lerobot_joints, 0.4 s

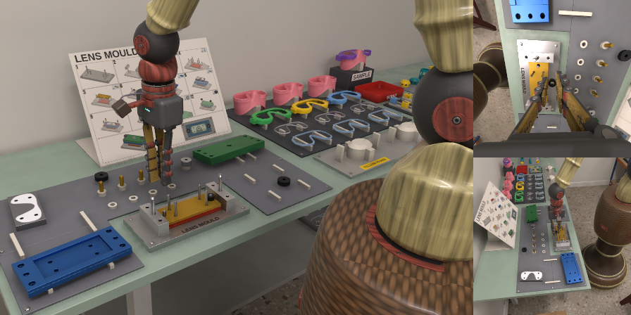R joints 12 18 32 98 -1 32 105, 547 -114 101, 0 -1 -100, 90 -44 1, 16. Torso joints 239. Base. Camera 108 604 573, 32 -83 -46, -93 -38 4
{"j1.pos": 12.2, "j2.pos": 17.8, "j3.pos": 32.4, "j4.pos": 97.5, "j5.pos": -1.0, "j6.pos": 31.6, "j7.pos": 104.6, "grip.pos": 12, "t1.pos": 238.7, "forward.pos": 0.0, "left.pos": 0.0, "turn_left.pos": 0.0}

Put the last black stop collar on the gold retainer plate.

{"j1.pos": 8.2, "j2.pos": 16.7, "j3.pos": 34.7, "j4.pos": 100.5, "j5.pos": -0.1, "j6.pos": 27.8, "j7.pos": 106.8, "grip.pos": 5, "t1.pos": 238.6, "forward.pos": 0.1, "left.pos": 0.0, "turn_left.pos": 0.0}
